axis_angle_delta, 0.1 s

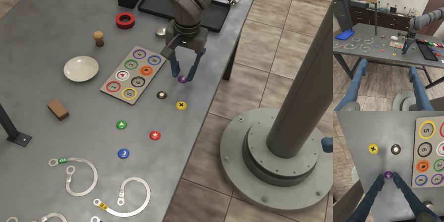R 457 -205 30, 0 0 -100, 48 -88 0, 26. L 430 184 232, 41 -79 -46, -88 -47 1, 124. Camera 920 271 776, -37 -44 -82, -77 63 1

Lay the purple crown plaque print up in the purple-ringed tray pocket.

right position: -0.1 0.0 -1.5; rotation: -0.80 0.37 0.47 0.1
left position: 0.0 0.0 0.0
